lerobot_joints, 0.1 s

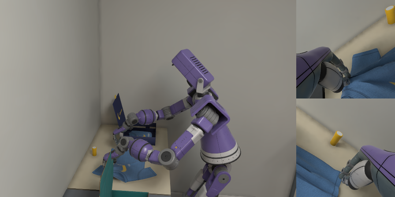R joints 60 27 -49 77 26 -62 36, 605 -151 70, 0 0 -100, 100 5 0, 0, tips 14 49 122, 23 53 126, 4 47 124, -12 51 122. L joints 57 30 -48 83 23 -65 43, 589 173 71, 0 0 -100, -100 -5 0, 0, tips 15 -47 121, 21 -59 126, 4 -52 124, -12 -52 122. Torso joints 495. Base. Camera 263 1524 1008, 7 -94 -32, -99 -9 4
{"right_j1.pos": 60.4, "right_j2.pos": 26.7, "right_j3.pos": -49.0, "right_j4.pos": 77.0, "right_j5.pos": 26.5, "right_j6.pos": -62.1, "right_j7.pos": 35.9, "right_grip.pos": 0, "right_thumb_x.pos": 14.5, "right_thumb_y.pos": 48.6, "right_thumb_z.pos": 121.6, "right_index_x.pos": 23.1, "right_index_y.pos": 52.6, "right_index_z.pos": 126.2, "right_middle_x.pos": 3.6, "right_middle_y.pos": 46.9, "right_middle_z.pos": 124.1, "right_ring_x.pos": -12.2, "right_ring_y.pos": 50.9, "right_ring_z.pos": 121.7, "left_j1.pos": 57.3, "left_j2.pos": 30.3, "left_j3.pos": -47.8, "left_j4.pos": 83.0, "left_j5.pos": 23.4, "left_j6.pos": -65.0, "left_j7.pos": 42.8, "left_grip.pos": 0, "left_thumb_x.pos": 15.1, "left_thumb_y.pos": -46.7, "left_thumb_z.pos": 121.5, "left_index_x.pos": 21.1, "left_index_y.pos": -59.2, "left_index_z.pos": 125.6, "left_middle_x.pos": 3.5, "left_middle_y.pos": -52.1, "left_middle_z.pos": 123.6, "left_ring_x.pos": -12.3, "left_ring_y.pos": -51.7, "left_ring_z.pos": 121.7, "t1.pos": 495.3, "forward.pos": 0.0, "left.pos": 0.0, "turn_left.pos": 0.0}

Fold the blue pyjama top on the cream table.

{"right_j1.pos": 60.8, "right_j2.pos": 26.9, "right_j3.pos": -48.8, "right_j4.pos": 77.7, "right_j5.pos": 26.8, "right_j6.pos": -63.0, "right_j7.pos": 35.8, "right_grip.pos": 0, "right_thumb_x.pos": 14.0, "right_thumb_y.pos": 50.2, "right_thumb_z.pos": 120.1, "right_index_x.pos": 22.6, "right_index_y.pos": 47.2, "right_index_z.pos": 124.7, "right_middle_x.pos": 3.5, "right_middle_y.pos": 49.2, "right_middle_z.pos": 125.0, "right_ring_x.pos": -12.2, "right_ring_y.pos": 51.3, "right_ring_z.pos": 121.7, "left_j1.pos": 57.7, "left_j2.pos": 30.5, "left_j3.pos": -47.6, "left_j4.pos": 83.6, "left_j5.pos": 24.0, "left_j6.pos": -65.8, "left_j7.pos": 42.6, "left_grip.pos": 0, "left_thumb_x.pos": 21.1, "left_thumb_y.pos": -79.6, "left_thumb_z.pos": 99.4, "left_index_x.pos": 19.7, "left_index_y.pos": -32.5, "left_index_z.pos": 113.0, "left_middle_x.pos": 5.1, "left_middle_y.pos": -43.1, "left_middle_z.pos": 119.0, "left_ring_x.pos": -12.3, "left_ring_y.pos": -50.7, "left_ring_z.pos": 121.7, "t1.pos": 495.3, "forward.pos": -0.1, "left.pos": 0.2, "turn_left.pos": 0.0}
